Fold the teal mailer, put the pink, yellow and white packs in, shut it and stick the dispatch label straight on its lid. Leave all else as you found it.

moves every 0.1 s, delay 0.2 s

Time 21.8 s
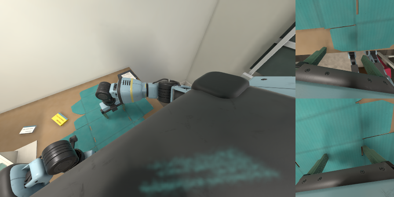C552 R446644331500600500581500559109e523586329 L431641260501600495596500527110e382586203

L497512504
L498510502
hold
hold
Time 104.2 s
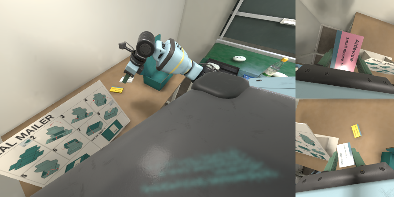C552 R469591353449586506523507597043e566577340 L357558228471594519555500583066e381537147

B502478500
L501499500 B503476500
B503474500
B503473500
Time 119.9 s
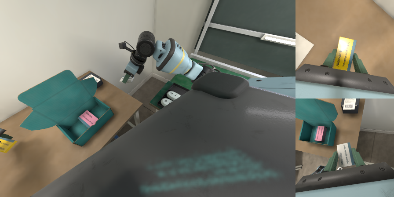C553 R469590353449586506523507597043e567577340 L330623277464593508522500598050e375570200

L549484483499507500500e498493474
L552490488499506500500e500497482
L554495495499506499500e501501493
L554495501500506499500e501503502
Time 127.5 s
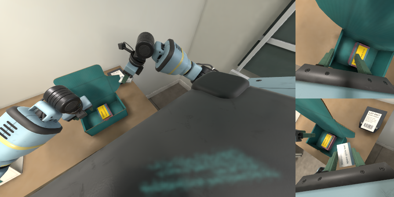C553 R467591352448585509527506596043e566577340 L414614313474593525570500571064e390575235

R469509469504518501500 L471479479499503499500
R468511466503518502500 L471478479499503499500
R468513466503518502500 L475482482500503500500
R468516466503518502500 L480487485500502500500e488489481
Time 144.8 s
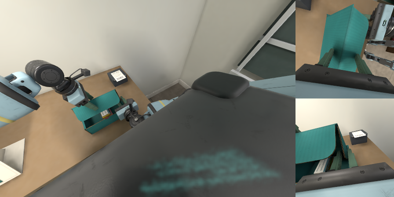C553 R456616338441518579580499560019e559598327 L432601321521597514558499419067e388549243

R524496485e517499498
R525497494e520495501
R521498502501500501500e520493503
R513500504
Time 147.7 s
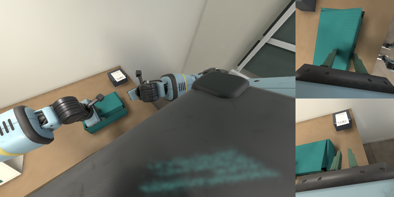C553 R477611350456566560581500559019e575578338 L435620316503592539556531423051e385557237

L500500500
L501500499497500498500
L501501499494500497500
L502502498494500496500
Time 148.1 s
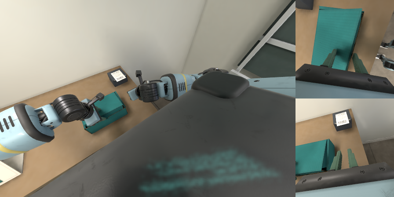C553 R477611350456566560581500559019e575578338 L435620316503593537557529423051e385557237

L502502498493500495500
L503504497488500494500
L503505496484500494500
L503507497483500495500
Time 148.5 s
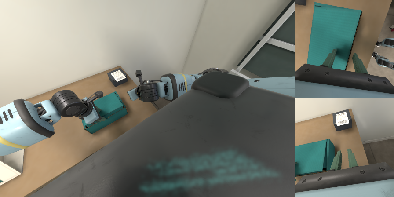C553 R477611350456566560581500559019e575578338 L436621315510596527558517420051e386557239

R500500500499500500500 L502509498485500496500
L502509498490500498500
L501508499494500500500
hold
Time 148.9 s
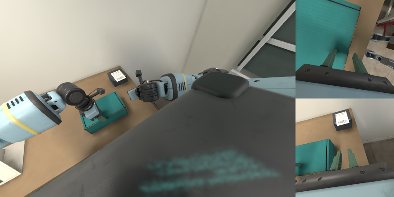C553 R477611349456567560581501559019e575578338 L437624314516599505559494419051e391558244

hold
hold
hold
R497500505504498497505 L500497499
R494500510507495493500 L500490499
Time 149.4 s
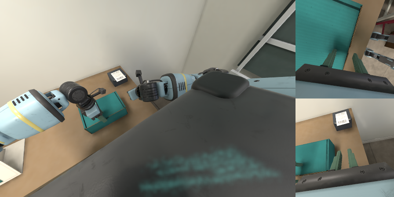C552 R477611350456567560581501559019e575577338 L437624314516599502559492419051e392558246

R491500513509492491500 L500484500
R490501514511491490500 L500483501
R489501515512490490500 L500489500
R489500515512490489500
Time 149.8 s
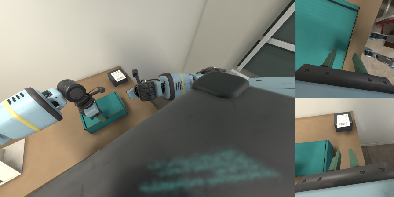C553 R475611353457565563576488564024e573577339 L437621314516599501559491419051e392557246

R491500514511490489500
R491499514511490490500
R491499514512490490500e492491505
R491498514512490489500
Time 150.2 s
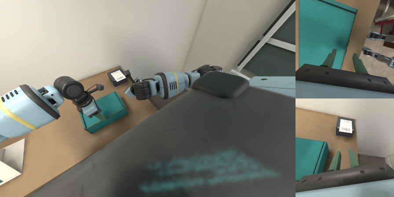C553 R470611360457560568562465570024e569575340 L437618314516599501559492419051e392555246

R491498514512490489500
R491498514512490489500
R491498514512490490500
R491497514511491490500
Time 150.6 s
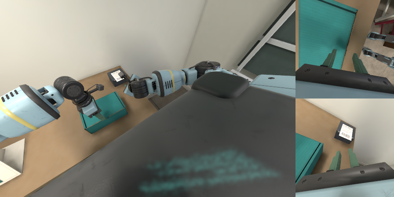C553 R466610366456554571544444570024e565572342 L437618314516599501559492419051e392555246

R491498514511491489500
R491497514512490489500
R491498514512490489500
R491498515512490490500e494490504
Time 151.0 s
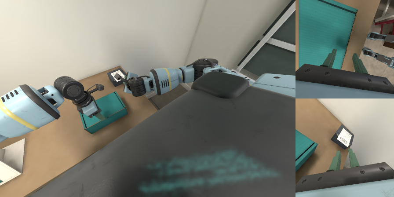C553 R462609372453549574523426563024e563569344 L437618314516599501559492419051e391555246

R490499515511490490500 Le500496500
R490499515511490489500
R489500514512490489500
R490502514511491490500 L500501500
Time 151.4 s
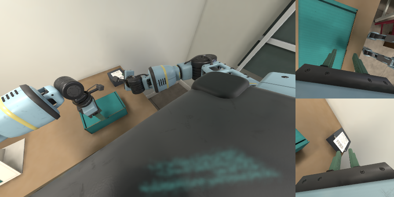C553 R458609379449543575501414551024e560565345 L437618314516599501559491419051e391555246

R491500513510492491500
R493501510508493493500
R496502505504496496500
hold
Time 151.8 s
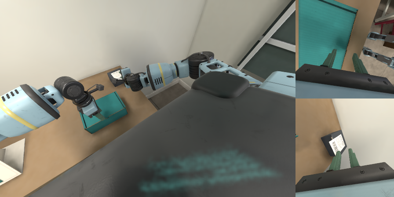C553 R453609385445538574482408534024e557563346 L437618314516599501559491419051e391555246

R501499500500500500500
hold
hold
hold
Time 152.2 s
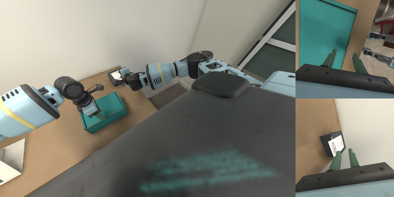C553 R452609386444538574477407530024e556563346 L437618314516599501559492419051e391555246

R500511501
R500522503
R500528503
R500527504
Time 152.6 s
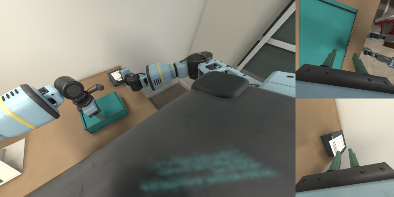C553 R452611387444538574477407530024e556564346 L437618314516599501559492419051e391555247

R498523506500501500500
R495516509e489507498
R493510509e488503499
R493507509e490502499
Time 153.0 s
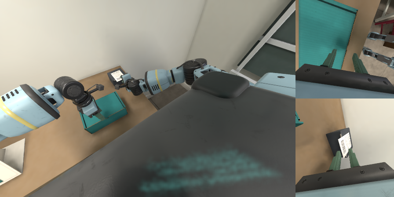C553 R452623389444538574478407530024e553570344 L437618314516599501559492419051e391555246

R493505509
R494506509
R496504506
hold
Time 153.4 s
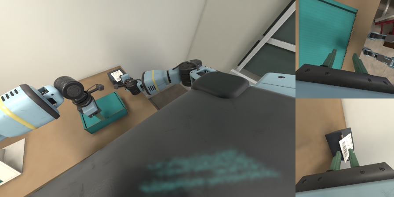C553 R449626392444537574478407530024e549571343 L437618314516599501559492419051e391555246

hold
hold
hold
R500500500500500500476
hold
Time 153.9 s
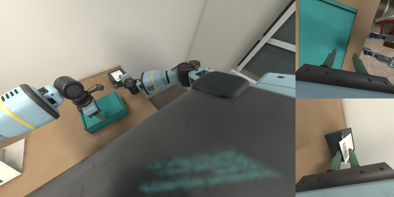C553 R448627394444538574478407530024e547572343 L437618314516599501559492419051e391555246

hold
hold
hold
hold
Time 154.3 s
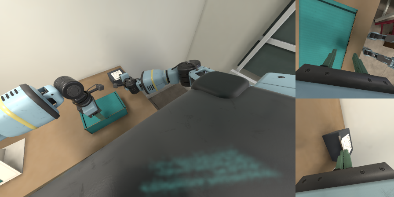C552 R447625395444536575479407529000e547572343 L437618314516599501559492419051e391555247

R502506499
R502503498
R503497496
R505489494
